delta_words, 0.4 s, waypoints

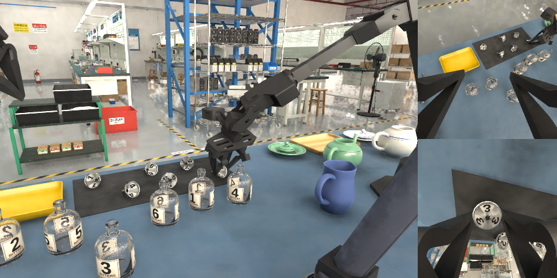R 34 293 667, -30 90 31, -71 1 -70, 36. L -284 57 359, 9 74 67, 100 -7 -6, 66. Camera 318, 0 30 95, 100 -1 0

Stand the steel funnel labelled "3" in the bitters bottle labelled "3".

R left 15 up 71 near 48 tipnear 11 cw 14 tipleft 14 close 10 L right 0
